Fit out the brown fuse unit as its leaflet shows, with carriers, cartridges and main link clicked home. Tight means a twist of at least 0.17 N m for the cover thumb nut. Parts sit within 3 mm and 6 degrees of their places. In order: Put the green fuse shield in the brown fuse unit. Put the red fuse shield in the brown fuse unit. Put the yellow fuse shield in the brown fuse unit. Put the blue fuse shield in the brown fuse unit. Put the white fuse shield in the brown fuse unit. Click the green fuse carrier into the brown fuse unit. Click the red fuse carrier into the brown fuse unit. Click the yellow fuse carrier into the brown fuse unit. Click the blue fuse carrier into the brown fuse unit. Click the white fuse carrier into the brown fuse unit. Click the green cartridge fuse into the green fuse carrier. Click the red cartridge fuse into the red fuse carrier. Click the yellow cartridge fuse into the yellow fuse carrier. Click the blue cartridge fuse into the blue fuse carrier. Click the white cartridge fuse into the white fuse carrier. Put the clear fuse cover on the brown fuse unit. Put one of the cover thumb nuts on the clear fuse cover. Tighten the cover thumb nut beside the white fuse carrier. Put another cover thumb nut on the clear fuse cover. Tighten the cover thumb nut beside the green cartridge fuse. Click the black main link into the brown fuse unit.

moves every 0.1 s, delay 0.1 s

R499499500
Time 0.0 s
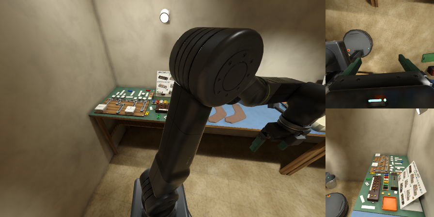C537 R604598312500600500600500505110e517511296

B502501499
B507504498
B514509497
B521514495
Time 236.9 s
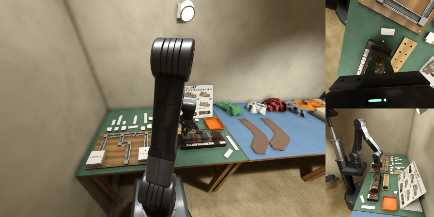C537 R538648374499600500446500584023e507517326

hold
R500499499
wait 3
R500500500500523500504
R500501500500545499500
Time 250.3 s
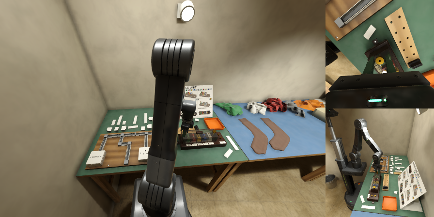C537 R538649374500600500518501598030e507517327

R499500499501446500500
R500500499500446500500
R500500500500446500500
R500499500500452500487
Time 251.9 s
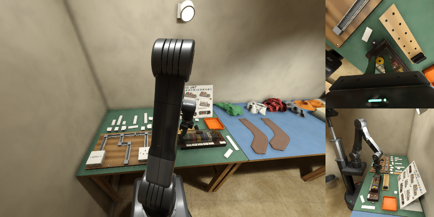C537 R538649374500600500568500573022e507517327

R499500499500554500500
R499500499500553500500
R499500499500553500500
R499500499500554500500
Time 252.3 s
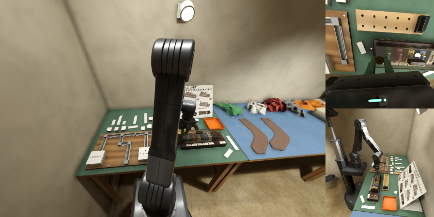C537 R538649374500600500600500504022e507517327

R499500499500554500500
R499500499500554500500
R499500499500554500500
R499500499500554500500
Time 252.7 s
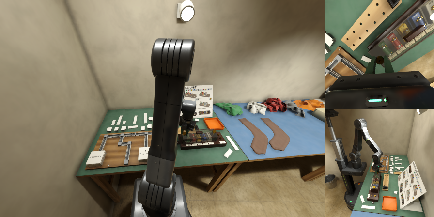C537 R538649374500600500572500431022e507517327

R499500499500554500500
R499500499500554500500
R499500499500554500500
R499500499500554500500
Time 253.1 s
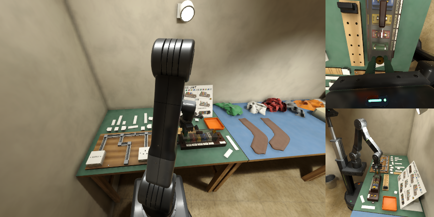C537 R538649374500600500501500400022e507517327

R499500499500554500500
R499500500500554500500
R499500500500554500500
R499500500500554501500
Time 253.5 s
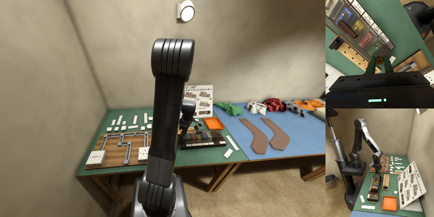C537 R538649374500600500430500429022e507517327

R499500500500553501500
R499500500500550500500
R499500500500532500500
R499500500500512500500
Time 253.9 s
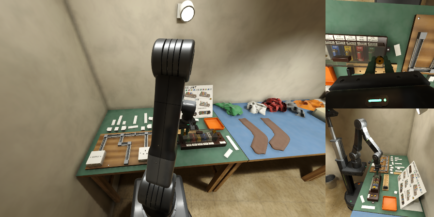C537 R538649374500600500400500495022e507517327

hold
hold
R499500500500492500510
R499500500500482500508
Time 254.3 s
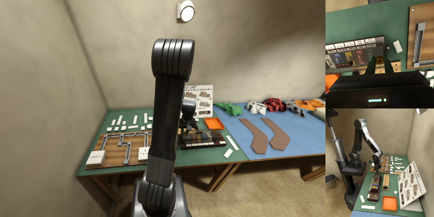C537 R538649374500600500400500495022e507517327

R499500500500467500500
R499500499500454500500
R500499499500447500500
R500499499501446500500
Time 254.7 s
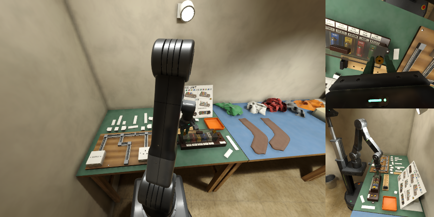C537 R538649374500600499421500439030e507517327

R500499499500446500500
R500500499500446500500
R499500500500446500500
R499500500500447500500
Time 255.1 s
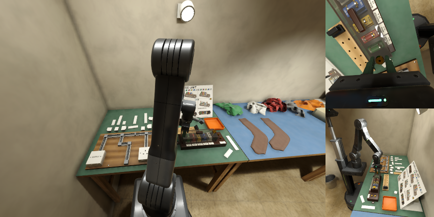C537 R538649374500600500489500401030e507517327

R500499499500447500500
R500499499500446500500
R500499499500446500500
R499500500500446500500
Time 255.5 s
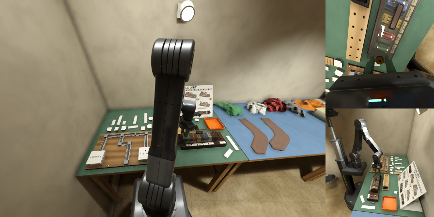C537 R538649374500600500563500422030e507517327

R499500500500446500500
R499500499500446500500
R500499499500447500500
R500499499500447500500
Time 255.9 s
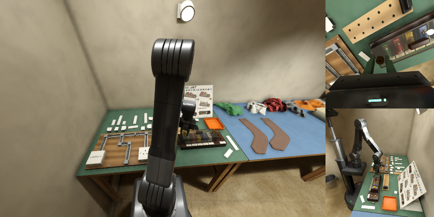C537 R538649374500600500599500490030e507517327

R500499499500446500500
R499500499500446500500
R499500500500446500500
R500500500500446500500
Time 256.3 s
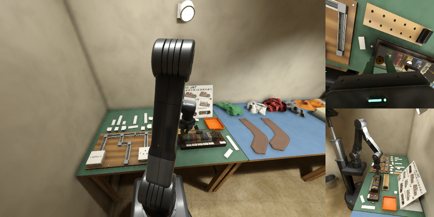C537 R538649374500600500577500564030e507517327

R500499499500446500500
R500499499500447500500
R499499499501447500500
R499500499501446500500
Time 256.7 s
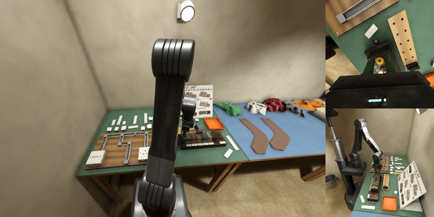C537 R538649374500600500509500600030e507517327

R500500499500446500500
R500500500500446500500
R500499500500446500500
R499499499500451500487
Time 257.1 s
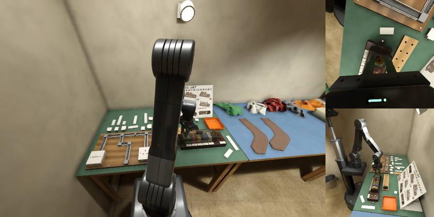C537 R538649374500600500435500576030e507517327

R499499499501476500500
R499500499501506500500
R500500499500531500500
R499500500500546500500
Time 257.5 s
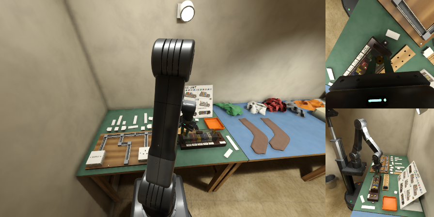C537 R538649374500600500433500575022e507517327

R500500500500553500500
R500500500500554500494
R500500500500554500500
R500500500500554500500
